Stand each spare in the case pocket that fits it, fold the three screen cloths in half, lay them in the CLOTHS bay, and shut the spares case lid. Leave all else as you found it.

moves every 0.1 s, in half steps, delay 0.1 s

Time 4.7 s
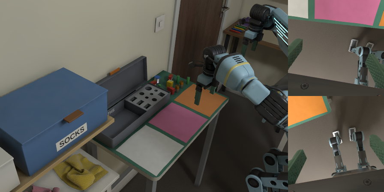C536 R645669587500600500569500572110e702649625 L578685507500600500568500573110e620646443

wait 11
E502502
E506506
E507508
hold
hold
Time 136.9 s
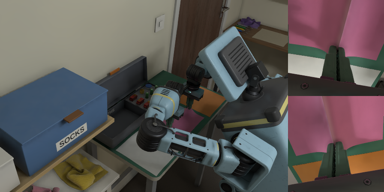C536 R573732550499600500419500559002e629681603 L544731512501600500580500441002e518678439

R503460501 L502462499e504482499
R503462498 L503462498e504482499
R505464497 L505464497e506480501
R508466494 L508466494
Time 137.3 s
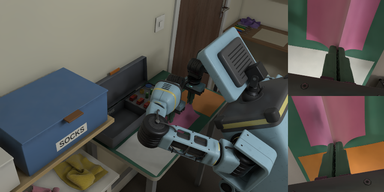C536 R573724550500600500419500559002e630675602 L545723511501600500580500440002e519673439

R512466492 L510468490
R516468489 L514468488
R518470488 L517468486
R520474486 L520474484
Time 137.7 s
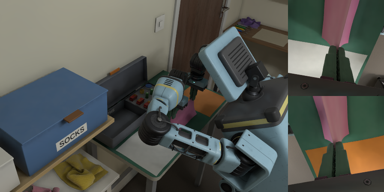C536 R576717548499600500419500559002e631672601 L547716509501600500580500440002e520670438

R521480485 L522480483498500501500
R523486484 L522486483
R525492483 L524492481
R528498481 L525498480
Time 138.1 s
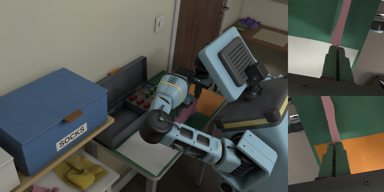C536 R581712544499600500420500559002e632670601 L553712505500600500580500440002e521668436

R528502481 L525500480e502490489
R523502484 L522502483
R518502488 L517502486500500500500
R510500493501500497500 L509502492
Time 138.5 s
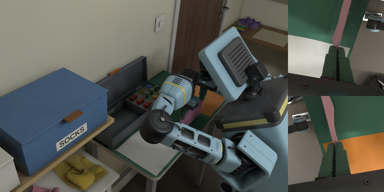C536 R586713540499600500420500559002e632669601 L557712502500600500580500440002e521667435

hold
L500500500
L500500500
hold
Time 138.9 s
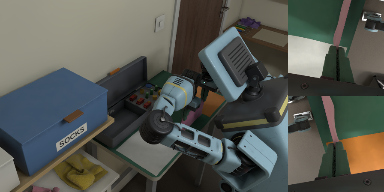C536 R587713540500600500420500559002e632669601 L558712501500600500580500441002e521666435

hold
hold
hold
hold
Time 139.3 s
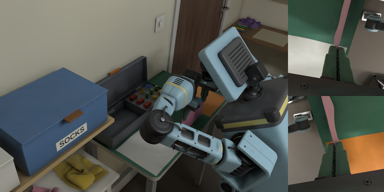C536 R587713540500600500420500559002e632669601 L558712501500600500580500441002e521666435

hold
hold
hold
hold
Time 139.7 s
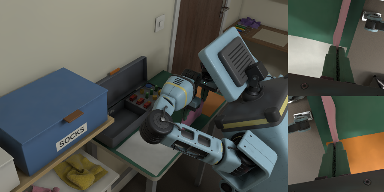C536 R587713540500600500420500559002e632669601 L558712501500600500580500441002e521667435

hold
R501502502
R496506505501500502500 L495506503
R490512507502500503500 L490512507501500502500
R487518509502500503500 L485518510502500503500
R484520511502500503500 L482520512503500505500
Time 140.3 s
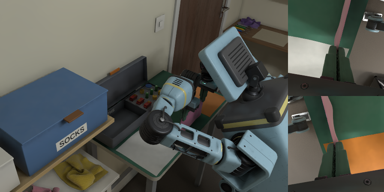C536 R585715541499600501420498559002e632670602 L556714503499600501580501440002e521668435

R480520516502500503500e501504502 L479520515503500505500
R476520519503500505500 L477520516503500505500
R476520519503500505500 L478520517503500505500
R476520519503500505500 L476520519503500505500
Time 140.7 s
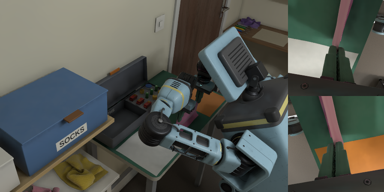C536 R579720545495600503420494559002e632672602 L551719507495600503580506441002e520671436

R478520517503500505500 L477522516503500505500
R479524515505500504500 L479524515
R479526515505500504500 L479524515503500505500
R480524516503500505500 L479526515503500505500e498506501
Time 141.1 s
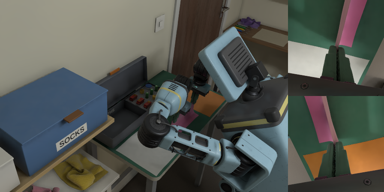C536 R575725548493600506420491559002e630675602 L547724510493600505580509441002e519674437

R481524515 L481526515503500505500
R481526515502500503500 L481524515503500505500
R480526514503500505500 L479524515503500505500
R479526515503500505500 L479524515503500505500
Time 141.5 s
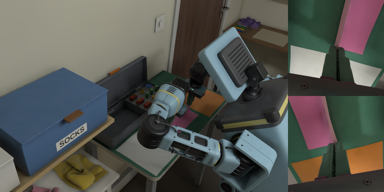C536 R571730551490599508420487559002e630678603 L542729513489599508580513441002e519676438

R480524516503500505500 L480526514503500505500
R481524515503500505500 L480526514503500505500
R480526514503500505500e497508499 L480526514505500504500
R480526514503500505500e497506499 L481524515505500504500
